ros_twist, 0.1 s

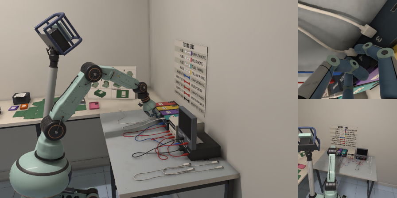R 612 164 29, 41 0 -91, 91 1 41, 33, tips 0 28 102, 16 15 144, -19 15 144. Base. Camera 170 -1496 710, 22 93 -30, 97 -24 -2

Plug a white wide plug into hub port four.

twist: {linear: {x: 0.000, y: 0.000, z: 0.000}, angular: {x: 0.00, y: 0.00, z: 0.00}}
gripper: {position: 0.040}
thumb: {thumb_x: 0.000, thumb_y: 0.000, thumb_z: 0.000}
index: {index_x: -0.006, index_y: -0.062, index_z: 0.011}
middle: {middle_x: 0.012, middle_y: -0.025, middle_z: 0.003}
cmd_vel: {linear: {x: 0.000, y: 0.000}, angular: {z: 0.00}}
